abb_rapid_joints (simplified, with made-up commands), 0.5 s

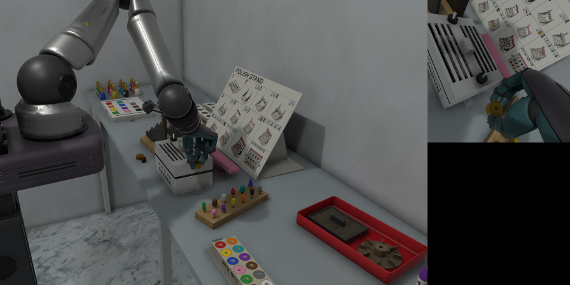R joints -37 60 -61 134 -61 -73 44, 403 -10 123, 0 0 -100, 85 53 0, 19, tips 15 29 124, 25 63 126, 6 63 125, -10 43 56, -22 42 51. Torso joints 749. Base. Camera -23 -860 599, 45 80 -40, 87 -49 1
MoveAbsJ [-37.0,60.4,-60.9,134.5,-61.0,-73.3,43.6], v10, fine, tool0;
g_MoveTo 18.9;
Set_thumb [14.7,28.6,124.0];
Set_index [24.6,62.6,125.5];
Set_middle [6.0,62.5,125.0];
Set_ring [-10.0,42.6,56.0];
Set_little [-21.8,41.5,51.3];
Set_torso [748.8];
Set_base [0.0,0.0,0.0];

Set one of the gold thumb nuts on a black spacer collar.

MoveAbsJ [-40.2,55.3,-66.0,127.7,-79.8,-79.3,38.1], v100, fine, tool0;
g_MoveTo 3.9;
Set_thumb [17.6,51.5,116.0];
Set_index [21.6,49.6,120.5];
Set_middle [5.7,52.7,120.8];
Set_ring [-10.1,42.9,55.9];
Set_little [-21.1,40.7,51.9];
